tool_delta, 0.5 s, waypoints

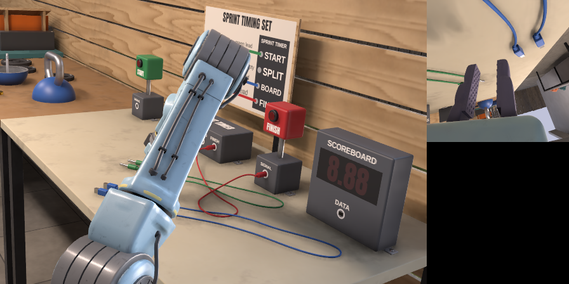R -128 487 1243, -42 88 22, -70 -16 -70, 23. Base. Camera 552, 2 30 95, 100 -8 0

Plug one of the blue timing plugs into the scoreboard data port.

R468559544476509463500 B500500500
